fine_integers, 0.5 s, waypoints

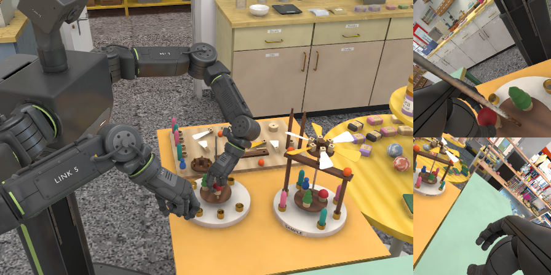R 454 -251 334, 0 0 -100, 99 17 0, 30, tips 12 18 104, 20 61 105, 6 60 105, -8 34 55, -18 33 50. L 453 111 103, -1 -1 -100, 57 82 -2, 25, tips 12 -21 104, 19 -58 105, 5 -58 105, -9 -36 47, -18 -35 43. Base. Camera 668 -802 909, -22 80 -56, 97 26 -1
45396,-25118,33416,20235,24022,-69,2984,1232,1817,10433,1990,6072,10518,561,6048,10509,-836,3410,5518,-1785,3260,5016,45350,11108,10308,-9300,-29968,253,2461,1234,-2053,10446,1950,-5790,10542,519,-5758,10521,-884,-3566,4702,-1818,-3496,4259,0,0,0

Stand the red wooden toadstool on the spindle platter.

45406,-25118,33414,20235,24021,-74,3000,1236,1804,10434,2001,6021,10501,556,6022,10512,-868,3401,5454,-1729,3274,4964,45577,11122,9650,-9083,-29745,55,900,1434,-3908,9948,1842,-4750,10315,519,-4858,10221,-855,-3547,4714,-1785,-3495,4257,-8,12,0
